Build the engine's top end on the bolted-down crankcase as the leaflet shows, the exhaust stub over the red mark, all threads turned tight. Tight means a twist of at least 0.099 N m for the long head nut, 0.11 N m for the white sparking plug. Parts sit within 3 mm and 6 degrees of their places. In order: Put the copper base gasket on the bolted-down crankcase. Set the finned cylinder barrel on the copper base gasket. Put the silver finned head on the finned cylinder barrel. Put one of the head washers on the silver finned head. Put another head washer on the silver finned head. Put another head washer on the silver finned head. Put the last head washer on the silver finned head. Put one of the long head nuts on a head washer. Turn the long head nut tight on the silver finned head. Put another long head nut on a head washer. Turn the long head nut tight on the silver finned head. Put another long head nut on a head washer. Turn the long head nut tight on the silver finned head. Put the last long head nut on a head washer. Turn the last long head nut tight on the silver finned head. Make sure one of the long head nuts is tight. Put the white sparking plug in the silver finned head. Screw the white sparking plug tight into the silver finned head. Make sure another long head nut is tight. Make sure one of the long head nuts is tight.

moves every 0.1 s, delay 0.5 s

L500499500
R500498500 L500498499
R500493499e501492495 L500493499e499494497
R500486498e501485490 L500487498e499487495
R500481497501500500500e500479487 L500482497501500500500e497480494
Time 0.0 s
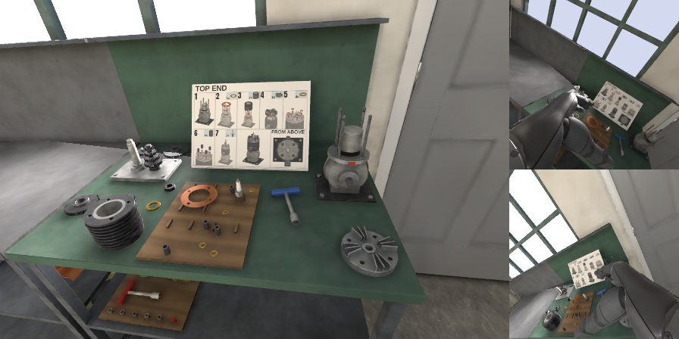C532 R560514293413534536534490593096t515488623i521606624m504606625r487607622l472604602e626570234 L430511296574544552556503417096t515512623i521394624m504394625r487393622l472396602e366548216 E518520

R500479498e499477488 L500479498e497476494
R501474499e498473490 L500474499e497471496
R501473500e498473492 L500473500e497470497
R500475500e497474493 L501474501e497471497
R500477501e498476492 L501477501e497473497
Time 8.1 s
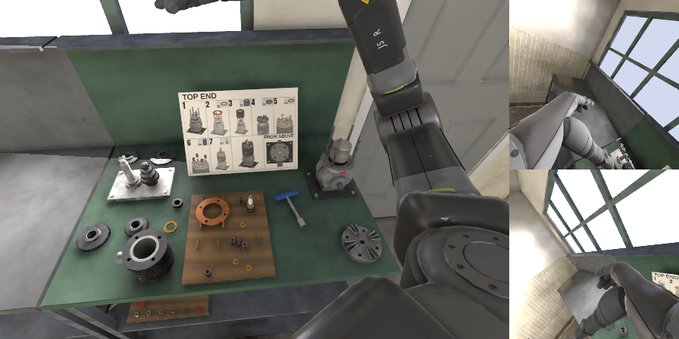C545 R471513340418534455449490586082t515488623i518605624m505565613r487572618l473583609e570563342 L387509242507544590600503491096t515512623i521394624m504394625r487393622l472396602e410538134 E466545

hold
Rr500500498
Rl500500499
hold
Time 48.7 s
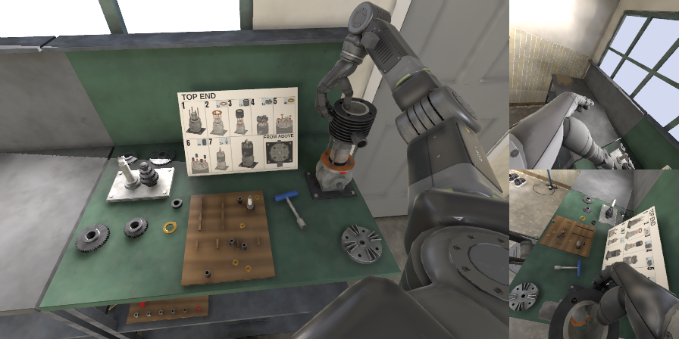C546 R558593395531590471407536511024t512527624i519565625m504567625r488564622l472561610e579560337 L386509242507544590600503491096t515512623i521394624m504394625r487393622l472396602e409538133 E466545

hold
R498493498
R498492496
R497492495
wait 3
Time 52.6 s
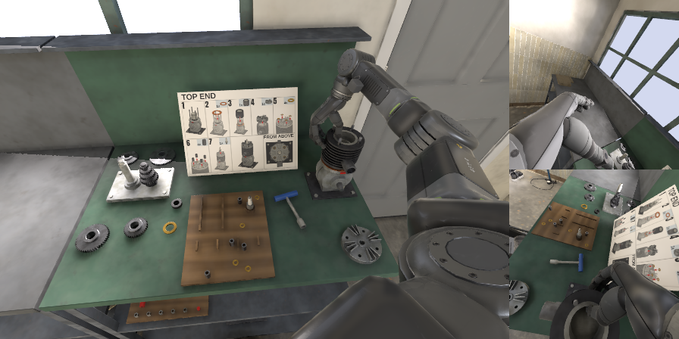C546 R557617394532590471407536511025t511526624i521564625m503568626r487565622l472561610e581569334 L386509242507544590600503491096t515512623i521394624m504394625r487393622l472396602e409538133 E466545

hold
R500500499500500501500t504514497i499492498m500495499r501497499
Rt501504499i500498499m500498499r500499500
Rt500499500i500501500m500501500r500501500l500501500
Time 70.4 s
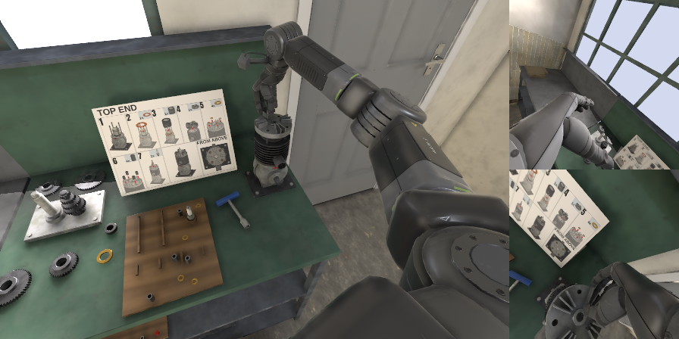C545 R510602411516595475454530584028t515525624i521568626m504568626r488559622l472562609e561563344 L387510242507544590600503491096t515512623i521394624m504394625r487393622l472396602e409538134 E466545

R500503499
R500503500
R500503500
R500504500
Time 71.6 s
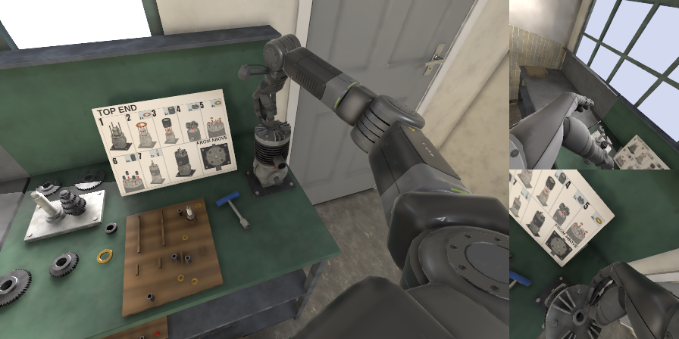C545 R510608411516595475454530584028t515524624i521567626m504567626r488559621l472562609e562566343 L387510242507544590600503491096t515512623i521394624m504394625r487393622l472396602e409538134 E466545

hold
R500499499t500516496i499490497m500494498
Rt500502500i500499500m500499500r500499500
R500499499500499500500t500499500i500501500m500501500r500501500l500501500
Rt500499500i500501500m500502500r500502500l500502500
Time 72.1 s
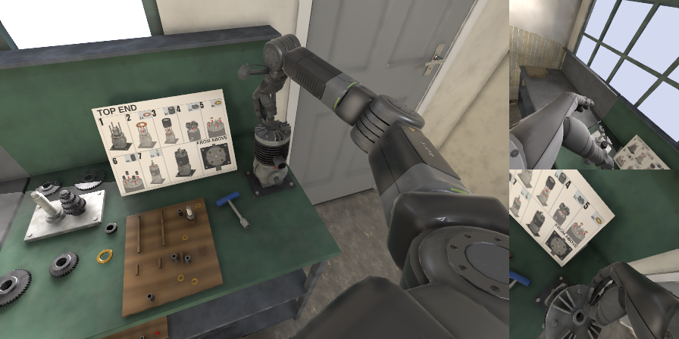C545 R510608411516595475454530584028t515524624i521567626m504568626r488559621l472562609e562566343 L387510242507544590600503491096t515512623i521394624m504394625r487393622l472396602e409538134 E466545

Rt500499500i500502500m500502500r500503500l500503500
Rt500498500i500502500m500503500r500503500l500503500
R500499500t500493499i500507499m500507499r500511500l500510500
Rt500495499r500514500l500514500
Rt500497500i500504500
Rm500501500r500506500
R500494500i500499500
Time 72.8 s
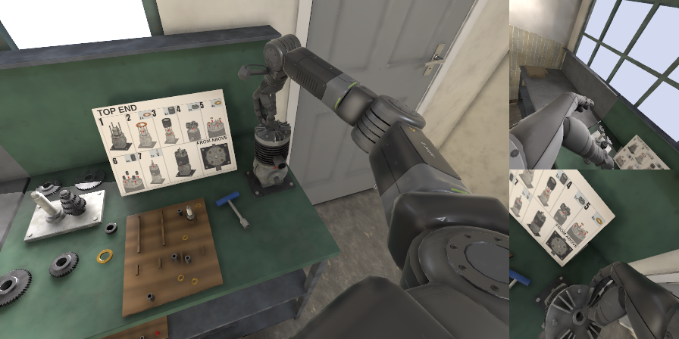C545 R510608411516595475453530583033t515522624i521570626m504570626r488561622l472564609e562566343 L387510242507544590600503491096t515512623i521394624m504394625r487393622l472396602e409538134 E466545

R500483500t500501500
R500473500
R500469500
R500475500
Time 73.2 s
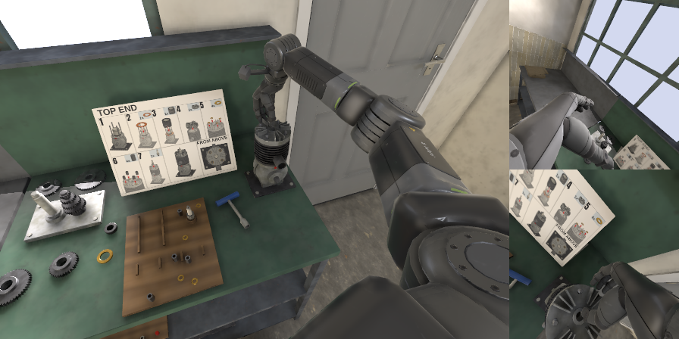C545 R510608411516595475453530583045t515517624i521577625m504577625r488575622l472577610e562566344 L387510242507544590600503491096t515512623i521394624m504394625r487393622l472396602e409538134 E466545

R500486500
hold
R500499501
hold
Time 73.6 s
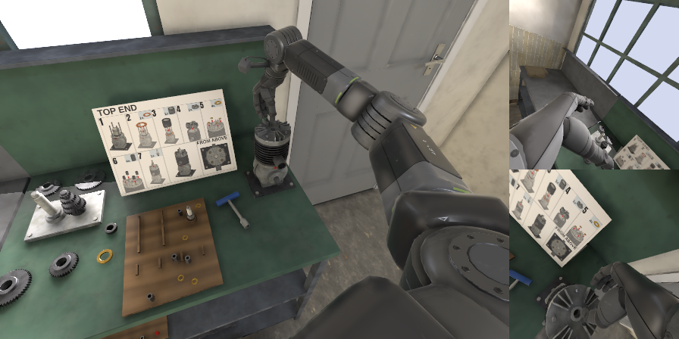C545 R510602411516595475453530583044t515517624i521576625m504577625r488577622l472578609e562564344 L387510242507544590600503491096t515512623i521394624m504394625r487393622l472396602e409538134 E466545

hold
Rt500498501i500504501m500496499r500499500
Rt500489502i498513502m501484490r500489496l501496499
Rt500479501i496522500m502470471r501470479l505475492
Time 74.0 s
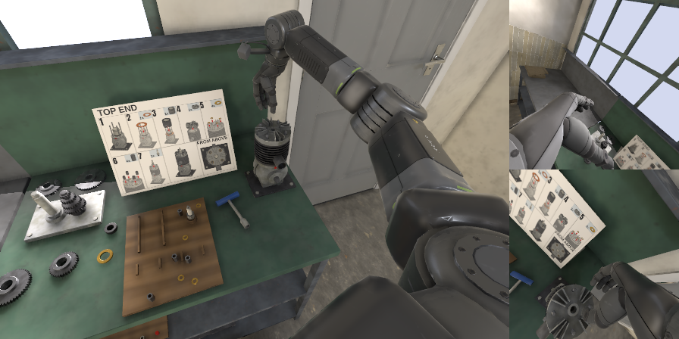C545 R510596411516595475453530583044t515517624i521576625m504577625r488577622l472578609e561561345 L387510242507544590600503491096t515512623i521394624m504394625r487393622l472396602e409538134 E466545

Rt500476498i495523497m502473461r502466459l507463474
Rt500482497i496516497m502488467r502478456l504470458
Rm501499482r501494469l502487462
Rm500499491l500498481
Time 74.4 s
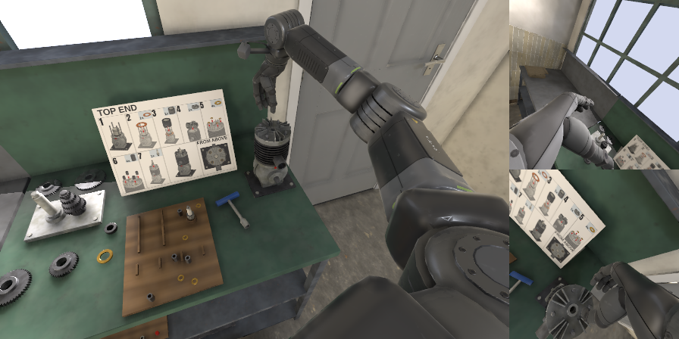C545 R510595411516595475453530583046t515516625i521579626m504574624r488576621l472578609e561561345 L387510242507544590600503491096t515512623i521394624m504394625r487393622l472396602e409538134 E466545

Rm500498495
Rr500500498l501500498
hold
Rl501500498
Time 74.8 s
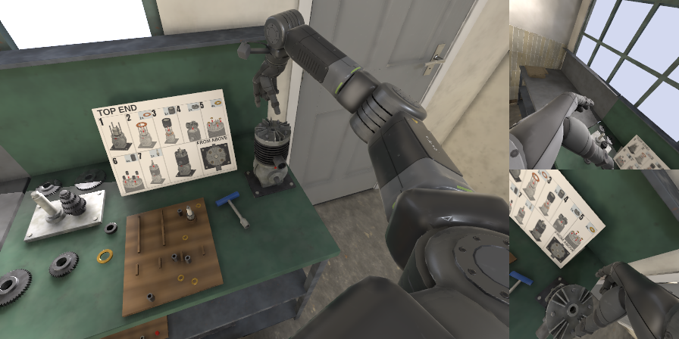C545 R510595411516595475453530583071t515489624i516605624m506545581r490539575l479539573e561561345 L387510242507544590600503491096t515512623i521394624m504394625r487393622l472396602e409538134 E466545

hold
hold
Rl500501499
hold
R499500498t500507502i500498501
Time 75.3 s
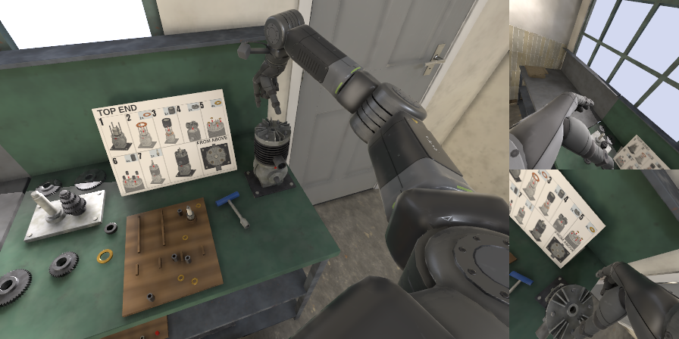C545 R510596411516595475453530583071t515487623i515604624m506543575r490540566l479538561e561561345 L387510242507544590600503491096t515512623i521394624m504394625r487393622l472396602e409538134 E466545

R494501487500499501500t500513501i500492501
R487503473501497502500t500515500i500488501
R481507461502495503500t500512496i500487496
R478512454502494503500t500509491i500489490
R477518452502493503500t500512484i500488484e520510492
R477521453502493503500t501510487i501489487
R478525454502493503500t500511491i501490492
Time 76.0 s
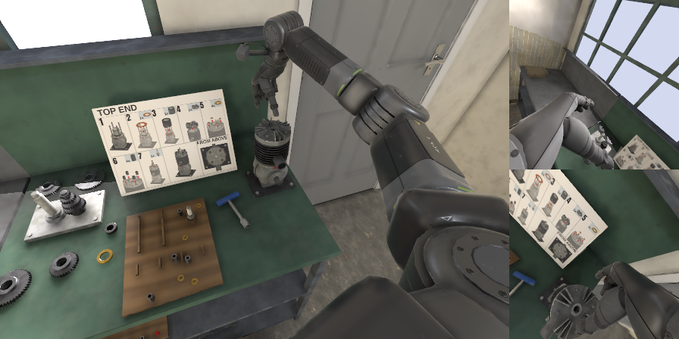C545 R508596408516596475452529583058t515497625i515598626m506543575r490540566l479539560e562562344 L387510242507544590600503491096t515512623i521394624m504394625r487393622l472396602e409538134 E466545

R478527455502493503500t501510497i502491498
R479529456501493503500t501506499i501495500
R479529458501493503500t500502500i500495500
R479531458502493503500i500497500
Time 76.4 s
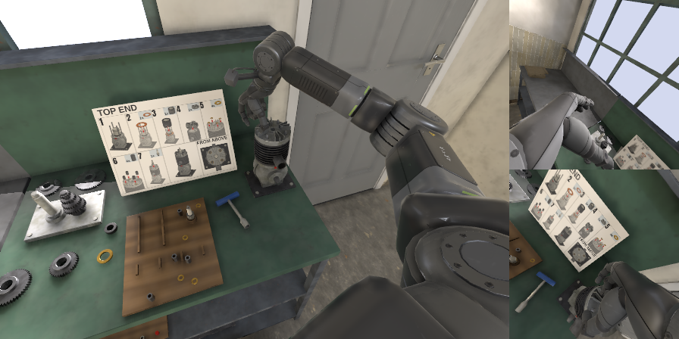C545 R499602390514597481444524579033t516513612i515579612m506543575r490540566l479539560e571567341 L387510242507544590600503491096t515512623i521394624m504394625r487393622l472396602e409538134 E466545

R479532458502493503500
R480532459502494503500t501503500
R480533459502494503500t501503499i501496499m500500499r500501499l500500499
R481533459502493503500t500501500i500499500m500501500r500501500l500499500
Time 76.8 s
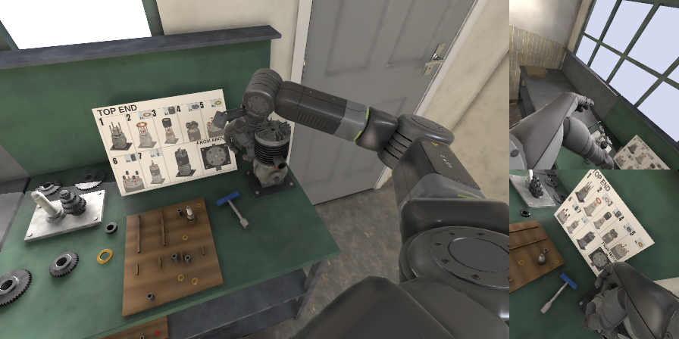C545 R490613371512598485435519574018t517524607i517570608m506543575r490540566l479539560e575572338 L387510242507544590600503491096t515512623i521394624m504394625r487393622l472396602e409538134 E466545

R481533459502493503500t500501500i500501500l500499500
R480533459502493503500l500500501e487522494
R480533460502493503500l500501500
R480532459503493503500
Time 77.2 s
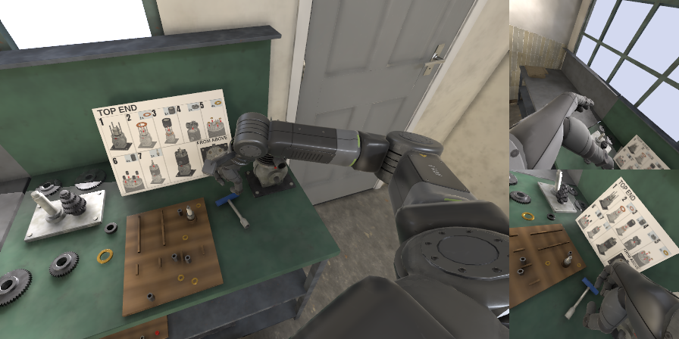C545 R483625356509599489429514569016t517524607i517567608m506543575r490540566l479539560e574580336 L387510242507544590600503491096t515512623i521394624m504394625r487393622l472396602e409538134 E466545

R481532458503494503500
R480531458502494503500
R480530459502493503500
R484524466502494503500
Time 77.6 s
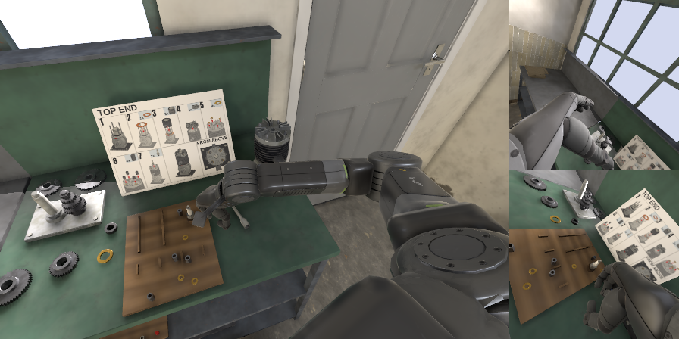C545 R473640337506600494421509561014t517526607i518567608m506544575r490541566l478539560e570589334 L387510242507544590600503491096t515512623i521394624m504394625r487393622l472396602e409538134 E466545

R488517474502496502500
R494509486501498501500
hold
hold
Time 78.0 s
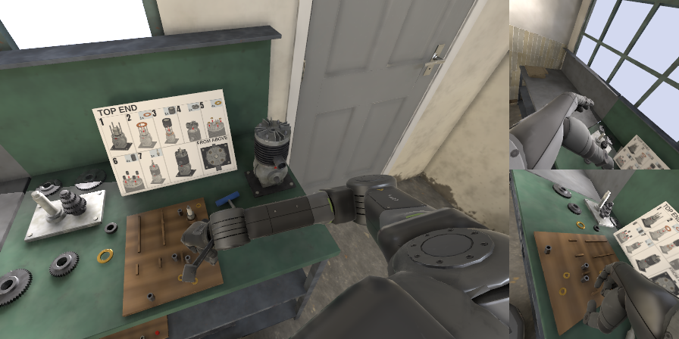C545 R465654319502600497416503553014t517527606i518567608m506544575r490541566l478539560e563601329 L387510242507544590600503491096t515512623i521394624m504394625r487393622l472396602e409538134 E466545

hold
hold
hold
hold
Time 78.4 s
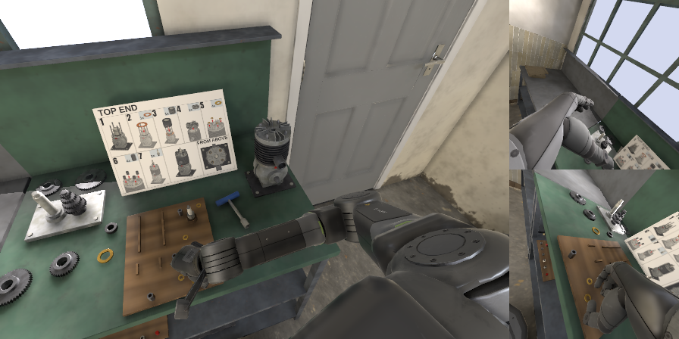C545 R461660310500600500413500549014t517527606i518567608m506544575r490541566l478539560e558609324 L387510242507543590600503491096t515512623i521394624m504394625r487393622l472396602e410538134 E466545

R500500503
hold
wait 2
R500501501
R500503501
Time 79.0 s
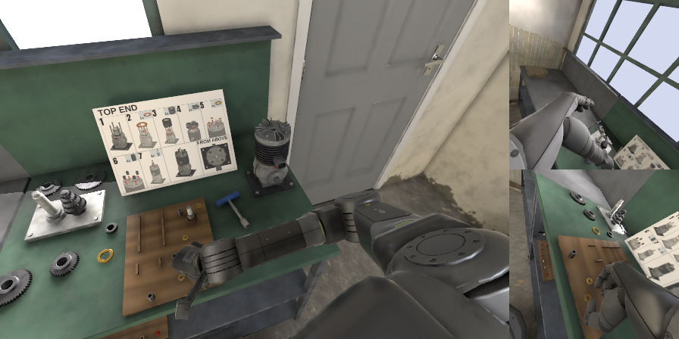C545 R461660310500600500413500549014t517527606i518567608m506544575r490541566l478539560e558609324 L387510242507543590600503491096t515512623i521394624m504394625r487393622l472396602e409538134 E466545

R500505501
R501505501
R501505501e500498502
R501505501e500498502
R500505502
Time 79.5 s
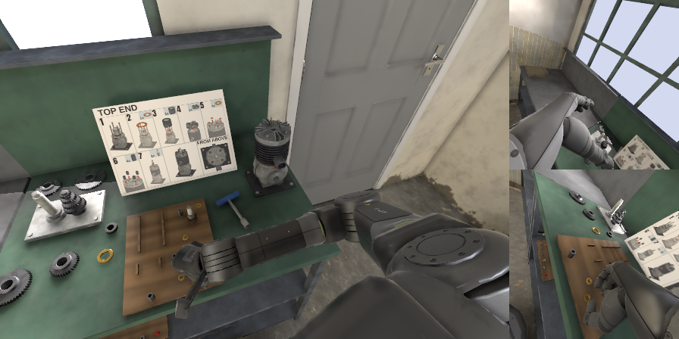C545 R460660310500600500413500549014t517527606i518567608m506544575r490541566l478539560e558608324 L387510242507543590600503491096t515512623i521394624m504394625r487393622l472396602e409538134 E466545

R500505501
R500505501
R500505501
R501505501
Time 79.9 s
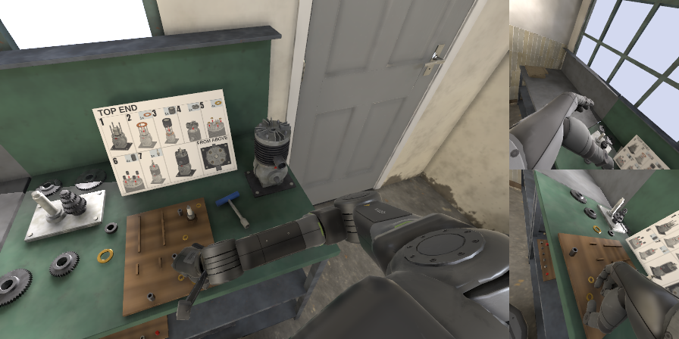C545 R461662310500600500413500549014t517527606i518567608m506544575r490541566l478539560e558609323 L387510242507543590600503491096t515512623i521394624m504394625r487393622l472396602e409538134 E466545

R501505501
R501505502
R500505502
R500504501
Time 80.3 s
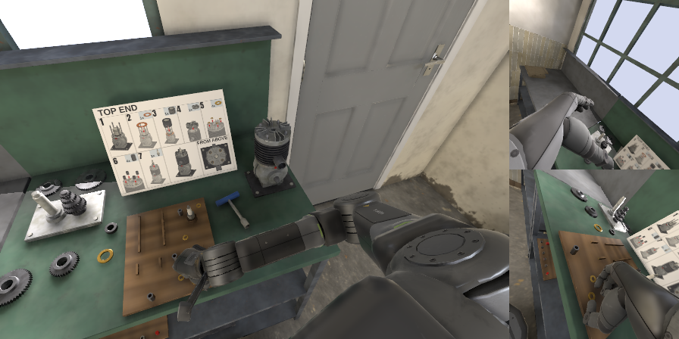C545 R460664310500600500413500549014t517527606i518567608m506544575r490541566l478539560e558609323 L387510242507543590600503491096t515512623i521394624m504394625r487393622l472396602e409538134 E466545

R501499501
hold
Ri499500501
R500500501
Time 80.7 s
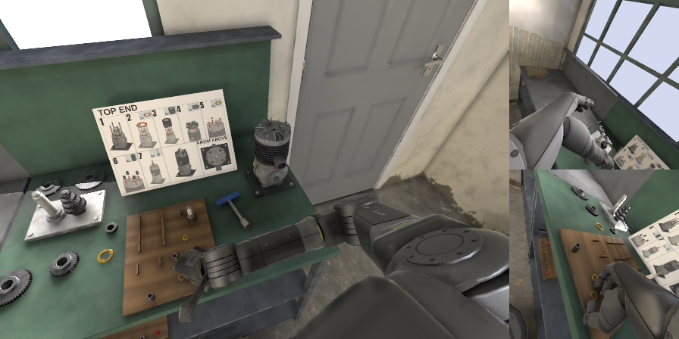C545 R461666310500600500413500549014t517527606i518567607m506544575r490541566l478539560e558610323 L387510242507543590600503491096t515512623i521394624m504394625r487393622l472396602e409538134 E466545

hold
hold
Rt500505500i500495500
Ri501495500
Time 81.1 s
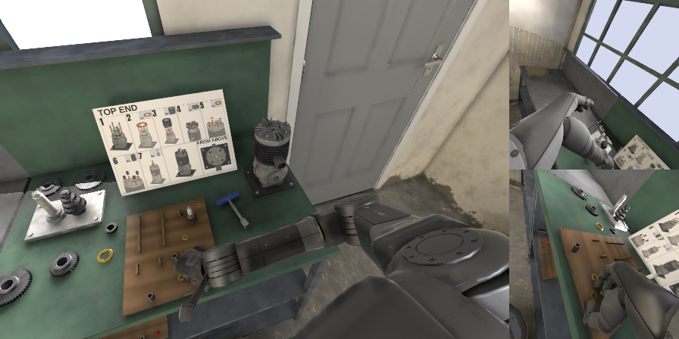C545 R461666310500600500413500549014t517527606i518567608m506544575r490541566l478539560e558610323 L387510242507543590600503491096t515512623i521394624m504394625r487393622l472396602e409538134 E466545

Ri501495500
Rt500502500i500495500
Ri500495500
Rt500502500i500495500
Rt500503500i500495500
Rt500501499i500498499m500500499
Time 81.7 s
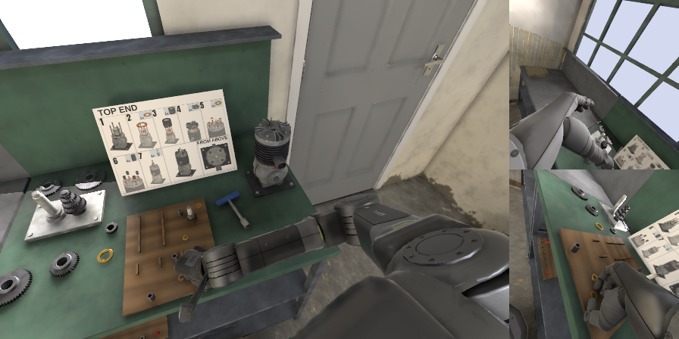C545 R461666310500600500413500549008t517531607i518563608m506544575r490541566l478539560e558610322 L387510242507543590600503491096t515512623i521394624m504394625r487393622l472396602e409538134 E466545

Rt501503497i501497497m500500497r500500497l501500498
hold
R500499501t500505498i501495498m500500497r500500497l501500497
R500495501t500504498m500500497r500500497
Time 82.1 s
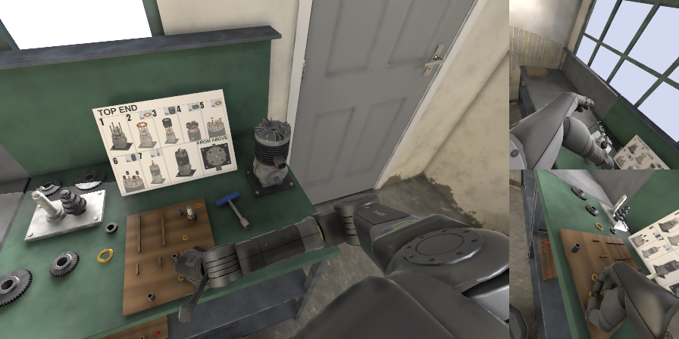C545 R461666310500600500413500549004t517532607i518559608m506544574r490541566l478539560e558610323 L387510242507543590600503491096t515512623i521394624m504394625r487393622l472396602e409538134 E466545

R500490501m500500497l500500498
R500484502m500500497r500500497l500500498
R500482502
R500483501i501494497m500500497r500501497l500501498
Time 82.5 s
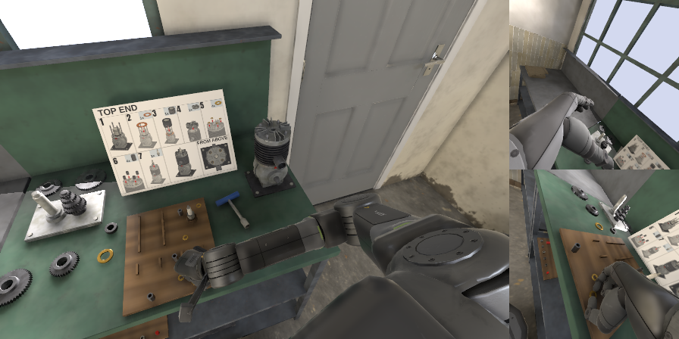C545 R461666310500600500413500549004t518533606i518559608m506544572r490541564l479539558e558610322 L387510242507543590600503491096t515512623i521394624m504394625r487393622l472396602e409538134 E466545

R500489501
R500494501
Rm500500499r500501499l500501499
hold
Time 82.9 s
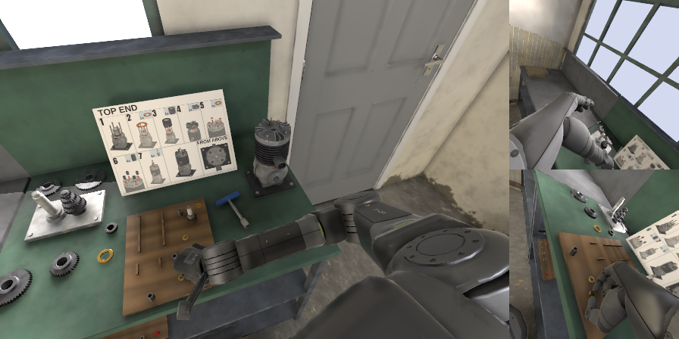C545 R461661310500600500413500549004t518533607i518559609m506544568r490541560l479540555e558609323 L387510242507543590600503491096t515512623i521394624m504394625r487393622l472396602e409538134 E466545

hold
R508492512
R516484523500499500500
R522476533
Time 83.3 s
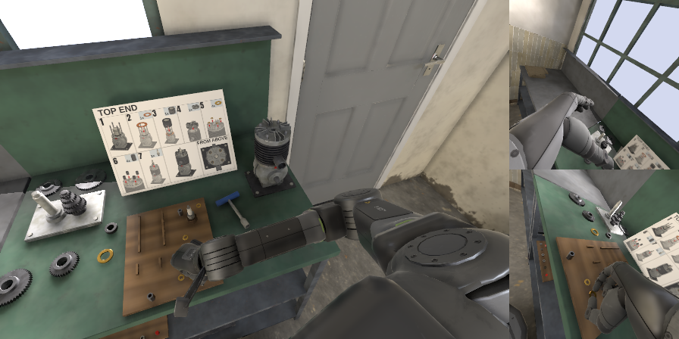C545 R461658310500600500413500549004t518533607i518559609m506544565r490541558l478541553e557608325 L387510242507543590600503491096t515512623i521394624m504394625r487393622l472396602e409538134 E466545

R525472536e529467515
R526468537e531463514
R525469536499499500500
R525468536
R525468536
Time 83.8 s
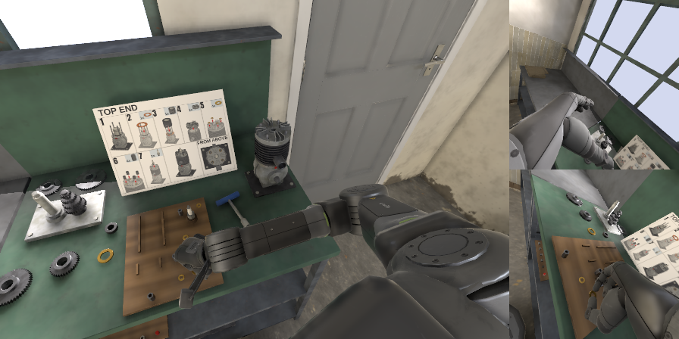C545 R464654314500600500413500549004t518533607i518559609m506544565r490542558l478541552e561604327 L387510242507543590600503491096t515512623i521394624m504394625r487393622l472396602e410538134 E466545

R525467536
R525468536500499500500
R525468536
R525468537
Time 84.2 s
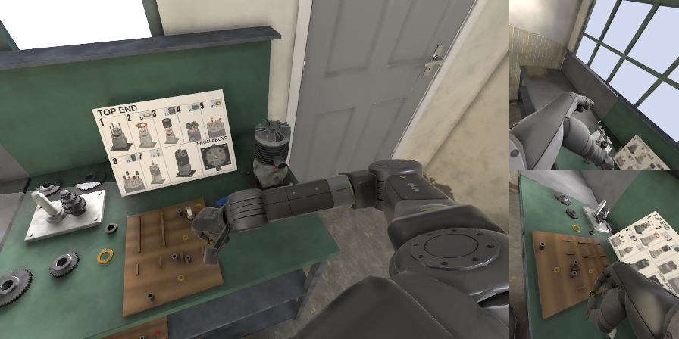C545 R474642329500600500412500548004t518533607i518559609m506544565r490542558l478541552e573590332 L387510242507543590600503491096t515512623i521394624m504394625r487393622l472396602e409539134 E466545

R525470537
R526471537
R526472538
R527474539500499499500
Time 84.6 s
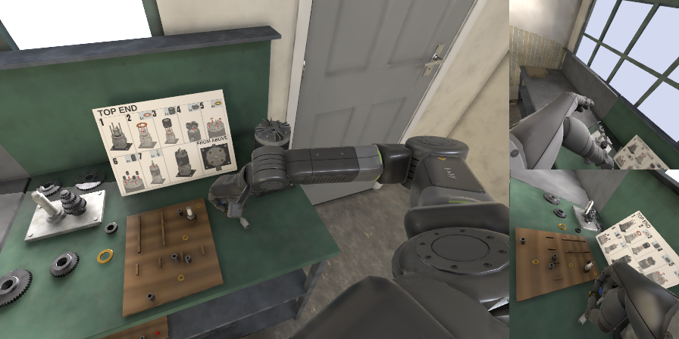C545 R483631341500600500412500547004t518533607i518559609m506544565r490542558l478541552e585577332 L387510242507543590600503491096t515512623i521394624m504394625r487393622l472396602e409539134 E466545

R528476541
R528479542
R529484543
R530490543500499500500
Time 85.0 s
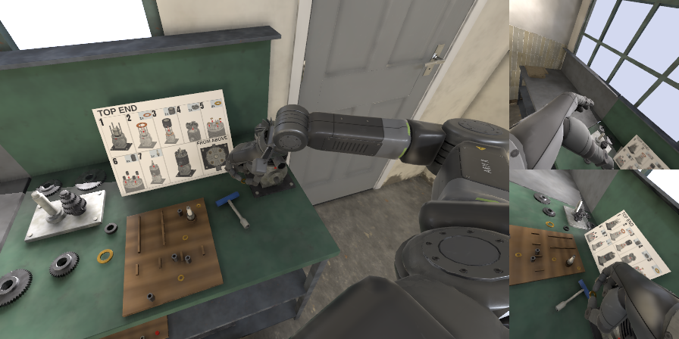C545 R495616358500600500412500547004t518533607i518559609m506544565r490542558l478541552e593567329 L387510242507543590600503491096t515512623i521394624m504394625r487393622l472396602e409538134 E466545

R531497544
R529503543t499503498
R523508535
R516510524e495501504
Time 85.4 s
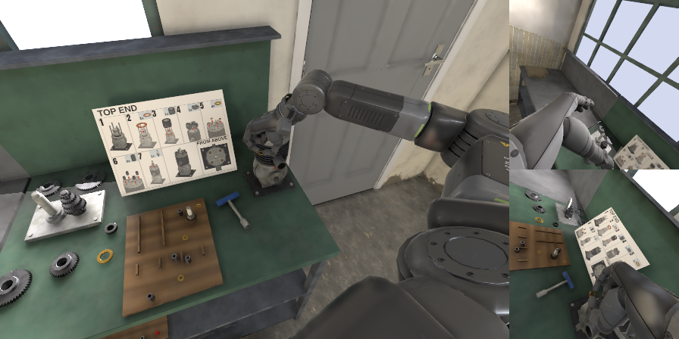C545 R506606374500600500411500546004t518533607i518559609m506544565r490542558l478541552e596563327 L387510242507543590600503491096t515512623i521394624m504394625r487393622l472396602e409538134 E466545

R508506512
hold
hold
R499500500
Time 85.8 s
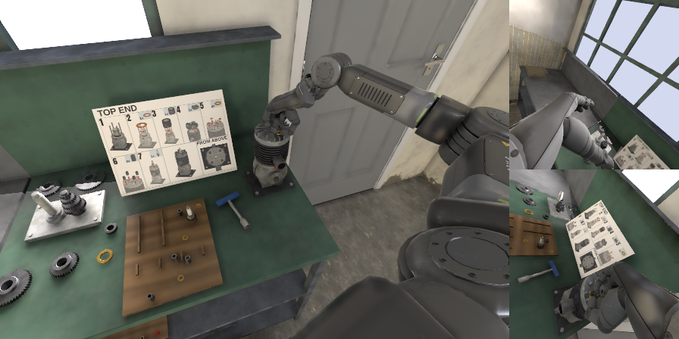C545 R519604392500600500411500545004t518533607i518559609m506544565r490542558l478541552e595563328 L387510242507544590600503491096t515512623i521394624m504394625r487393622l472396602e409538134 E466545

hold
hold
R498501501
R497502500
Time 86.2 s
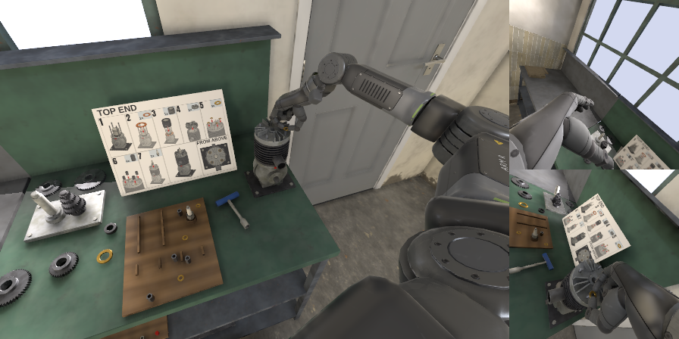C545 R524607398500600500411500545004t517533607i518559609m506544565r490542558l478541552e593563329 L387510242507544590600503491096t515512623i521394624m504394625r487393622l472396602e409538134 E466545

R498504500
R499505500
R499506501
R499505501
hold
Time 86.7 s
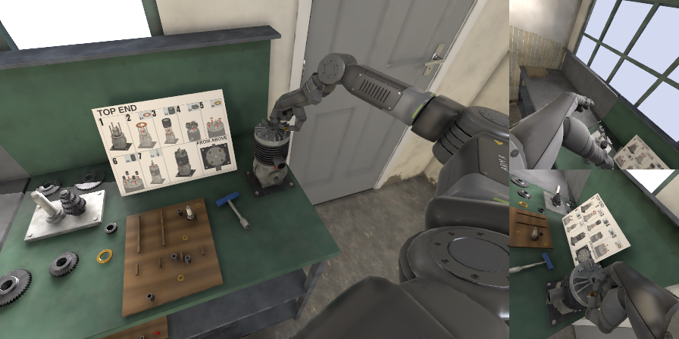C545 R523607398500600500411500545004t517533607i518559609m506544565r490542558l478541552e593563329 L387510242507544590600503491096t515512623i521394624m504394625r487393622l472396602e409538134 E466545

hold
hold
hold
hold
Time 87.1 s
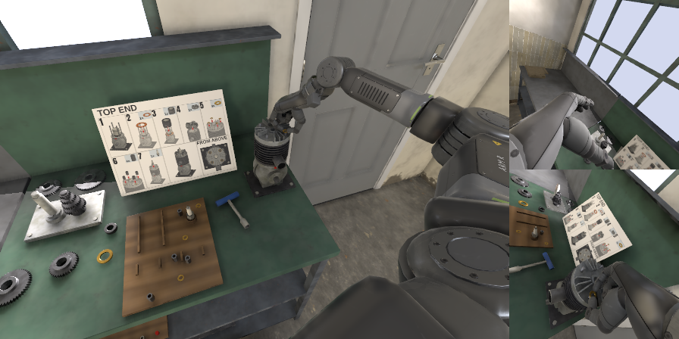C545 R523609398500600500411500545004t517533607i518559609m506544565r490542558l478541552e593564329 L387510242507544590600503491096t515512623i521394624m504394625r487393622l472396602e409538134 E466545

R499499500
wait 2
R498500500t500502499i501496498
Rt500501499i500498499
Rt500499500i500501500
Ri500502500
Rt500497500i500503500
Rt500497500i499503500
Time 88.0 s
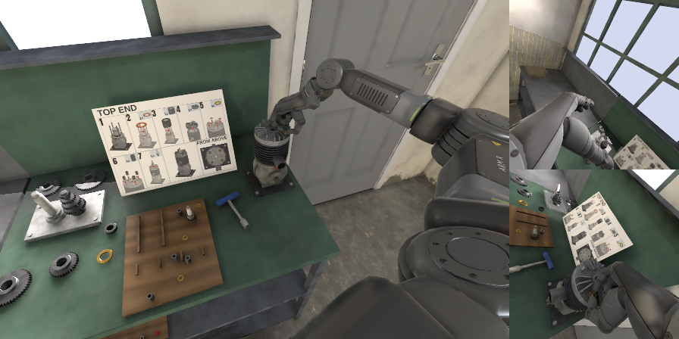C545 R523610398500600500411500545004t517533607i518559609m506544565r490542558l478541552e593564329 L387510242507544590600503491096t515512623i521394624m504394625r487393622l472396602e409538134 E466545

Rt500495500i499507500m500500502r500500502l500500501
Rm500499505r500500503l501498503
Ri500504499m500500506r500499504l500499503
Rt500500499m500500506r500500504l501498503
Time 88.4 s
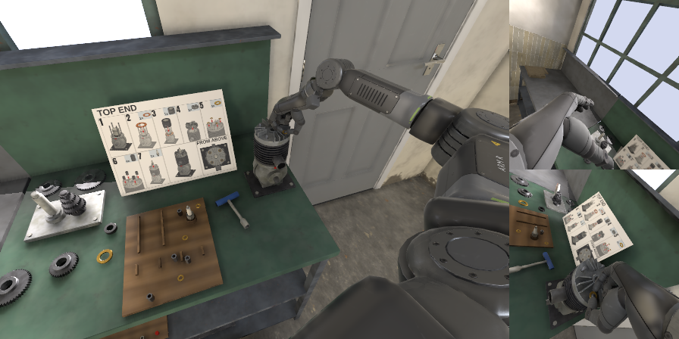C545 R523610398500600500411500545005t517532607i518559608m506544565r490542558l478541552e593564329 L387510242507544590600503491096t515512623i521394624m504394625r487393622l472396602e409538134 E466545

R500497500m500500504r500500502l501499503
R500485500r500500502l501499503
R499473501m500500501r500500502l500500502
R499478501m500500501
